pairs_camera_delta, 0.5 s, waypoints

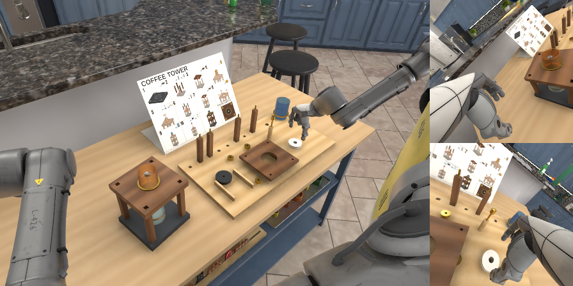R 321 -49 1203, -3 76 65, -32 -62 72, 46, tips 12 8 134, 16 93 135, 7 47 80, -11 43 71. L -360 136 710, -2 76 65, 28 63 -73, 60, tips 12 -13 134, 26 -89 135, 7 -89 135, -11 -44 71. Base. Camera 836, 2 -76 -65

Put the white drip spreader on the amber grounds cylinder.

R: position x=+4 y=+37 z=+36 rotation rx=+0.3 ry=+0.0 rz=+0.0 thumb thumb_x=+0 thumb_y=+1 thumb_z=+0 index index_x=+0 index_y=-1 index_z=+0 middle middle_x=+0 middle_y=+0 middle_z=+0 ring ring_x=+0 ring_y=+0 ring_z=+0 | L: position x=+0 y=+0 z=+0 rotation rx=+0.0 ry=+0.0 rz=-0.1 grip=+1 thumb thumb_x=+0 thumb_y=+1 thumb_z=+0 index index_x=+0 index_y=-1 index_z=+0 middle middle_x=+0 middle_y=+0 middle_z=+0 ring ring_x=+0 ring_y=+0 ring_z=+0 | base forward=+0 left=+0 turn_left=+0.0
